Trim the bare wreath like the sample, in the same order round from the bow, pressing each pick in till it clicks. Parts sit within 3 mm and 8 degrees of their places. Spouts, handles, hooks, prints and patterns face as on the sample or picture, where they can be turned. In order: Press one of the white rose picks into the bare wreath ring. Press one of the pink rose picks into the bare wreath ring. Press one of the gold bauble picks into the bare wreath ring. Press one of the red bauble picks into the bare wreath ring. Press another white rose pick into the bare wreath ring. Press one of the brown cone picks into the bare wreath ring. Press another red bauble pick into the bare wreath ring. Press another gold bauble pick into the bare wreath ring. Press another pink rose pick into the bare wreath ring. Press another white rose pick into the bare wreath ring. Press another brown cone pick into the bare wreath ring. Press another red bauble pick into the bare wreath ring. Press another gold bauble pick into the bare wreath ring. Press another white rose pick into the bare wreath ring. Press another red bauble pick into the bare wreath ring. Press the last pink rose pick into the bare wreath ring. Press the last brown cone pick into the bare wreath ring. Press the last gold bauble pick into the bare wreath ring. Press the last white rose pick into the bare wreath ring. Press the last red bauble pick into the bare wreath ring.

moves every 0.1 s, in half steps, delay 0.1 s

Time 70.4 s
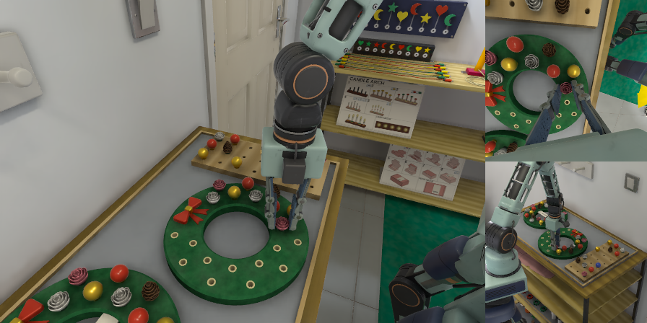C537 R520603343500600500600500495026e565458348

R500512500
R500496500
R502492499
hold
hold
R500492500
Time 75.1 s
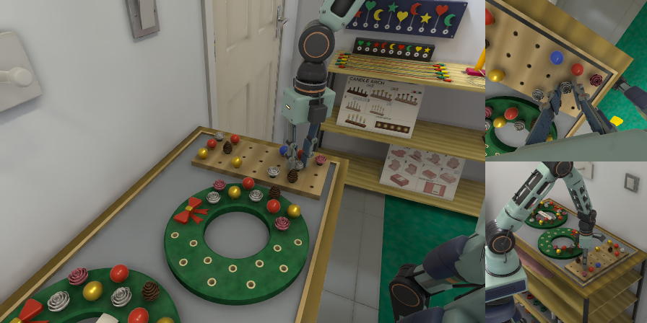C537 R535604392500600500593500537027e579459378

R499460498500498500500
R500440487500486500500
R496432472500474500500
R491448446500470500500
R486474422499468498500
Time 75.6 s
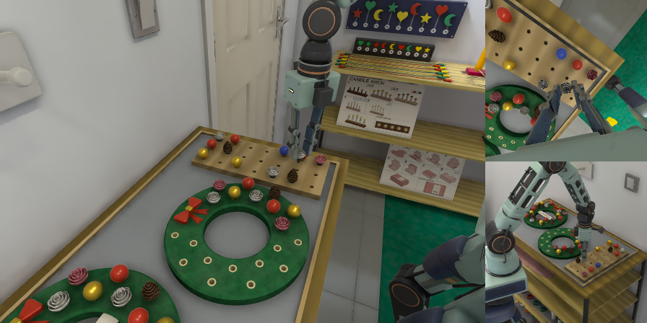C537 R535592389499600500589500546028e586452373

R487492411499468498500
R486498409499468498500
R486500409498468501500
R486500409498468501500e488500479
R486500409500468500500e486502480
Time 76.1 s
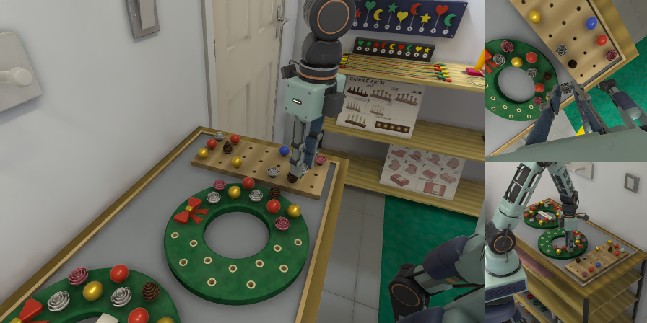C537 R531589366500600500571500570027e585449364

R487502411500468500500e481502477
R486502409498468501500e480504473
R485500414498468501500
R490500431497468499500
R493500451497470499500
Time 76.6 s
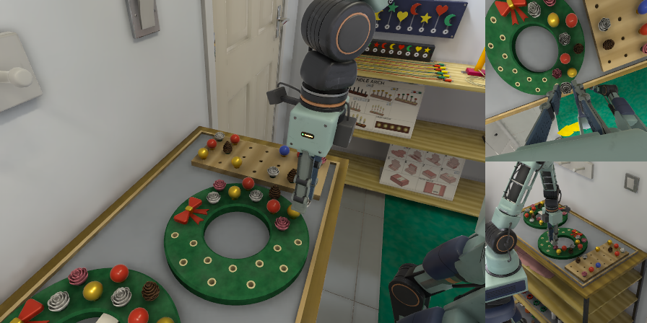C537 R528589342500600501546500589027e580449356

R495500476500482500500
hold
R500500500
R501500502498500501500
hold
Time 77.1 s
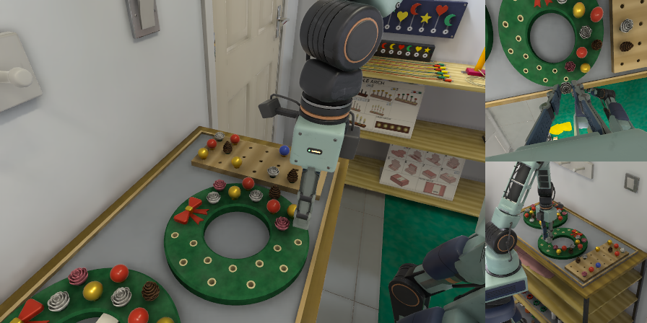C537 R527589335500600501533499594027e578450355

R500500500
R499504498
R500522500
R500540500
R500546500
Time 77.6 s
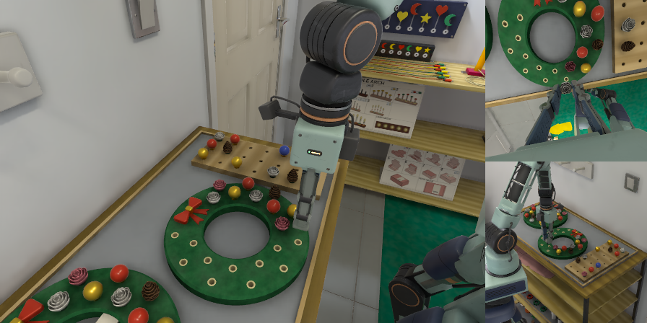C537 R527591335500600500533500594027e577451355

R500544500
R502536499
R502528499
R500524500
R500524500
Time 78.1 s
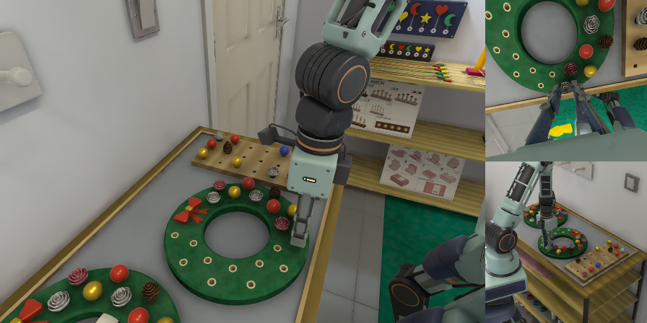C537 R527601335500600500533500594027e569456355

R500524500
R500530500
R500532500
hold
hold
R500512500
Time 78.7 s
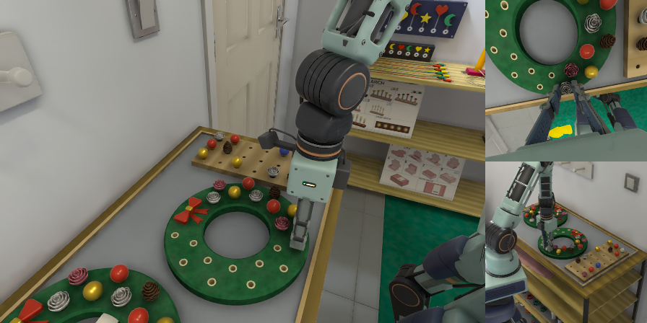C537 R527603335500600500533500594027e567457354

R500496500
R500492500
hold
hold
hold
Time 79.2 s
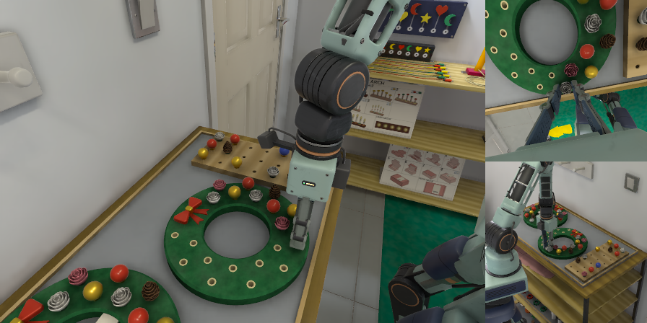C537 R527602335500600500533500594027e568457354

R500494500500500500510
R500494500500500500508
R502496499
hold
R500498500
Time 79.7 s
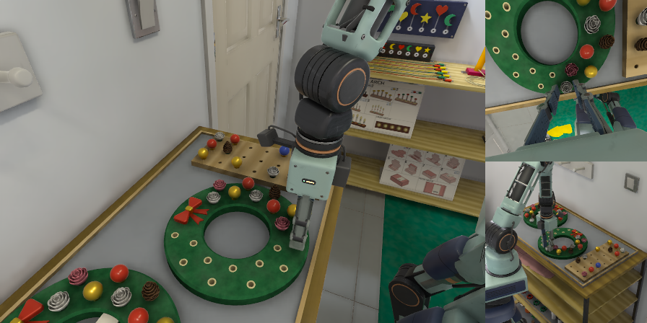C537 R527601335500600500533500594035e569456354

R500480500
R500462506500498500500
R503454531500494500500
R505458560500488500500
R508476585500486500500e539490554
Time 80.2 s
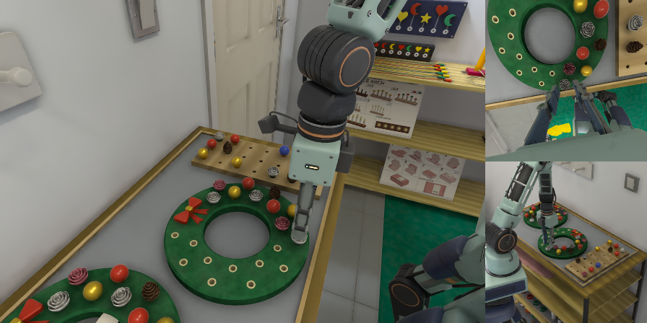C537 R527595338500600500531500595035e575453356

R509492601500486500500e531502561
R510502607499484498500e525508557
R508502608500484500500e524510553
R507504600500486500500e522510549
R509506593502486499500e519514546
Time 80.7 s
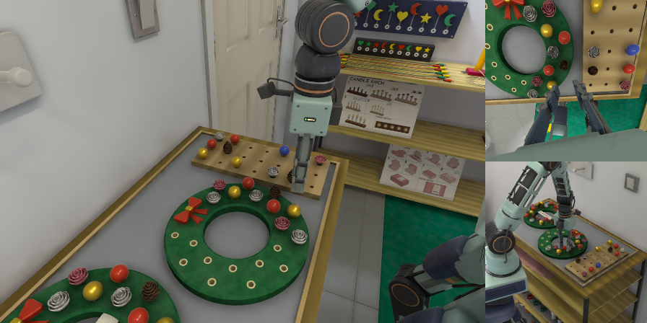C537 R529592364500600499517501598035e584452371

R507506572502486499500
R503504550502486499500
R503504525
hold
hold
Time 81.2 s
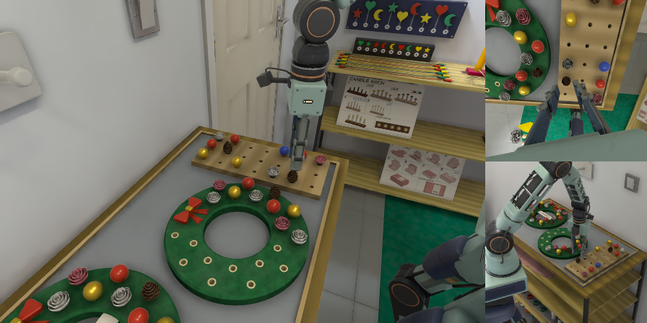C537 R530593381500600499506501600035e587456380

hold
R499518498500498500500
R499538498
R497548499
R497544499
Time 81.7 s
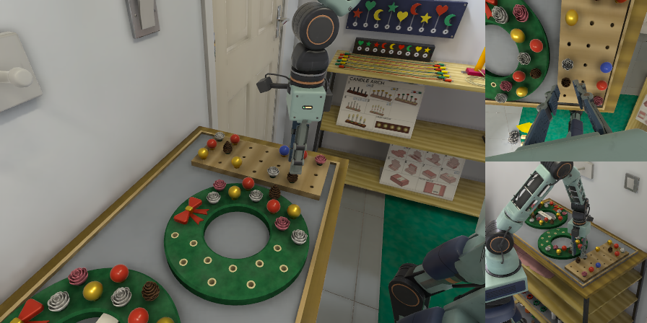C537 R530597381501600500505500600035e585458381

R499530498
R502516499
hold
hold
hold
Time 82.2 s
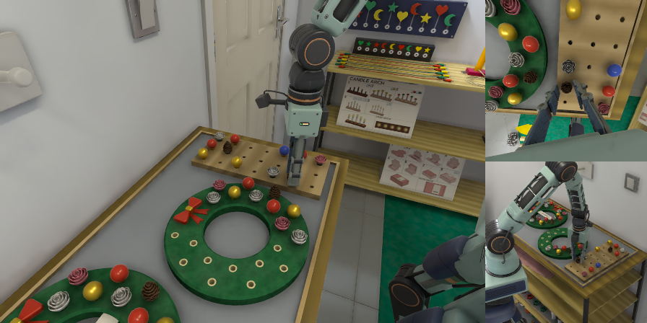C537 R530604381500600500505500600035e580461383

R500500500501500502479
hold
R500500500500500500500
hold
hold
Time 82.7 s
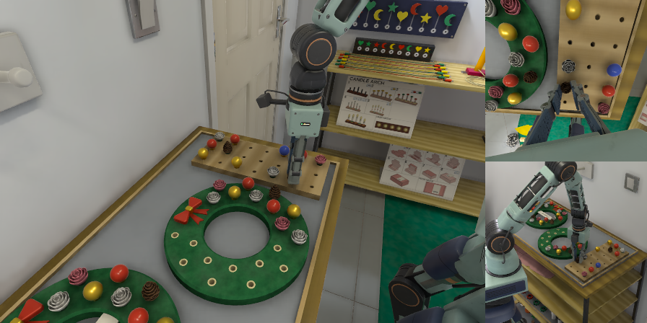C537 R530604381500600500505500600023e580461382

hold
hold
hold
R498490501
R500470500
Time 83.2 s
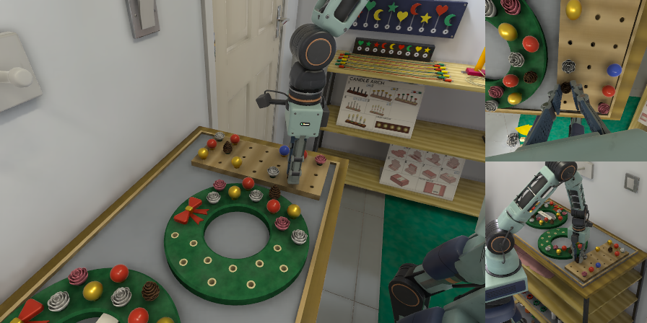C537 R530604381500600500505500600023e580461382

R500448494500494500500
R495432481500484500500
R489440457499476498500
R480464428499474498500
R473484408499474498500
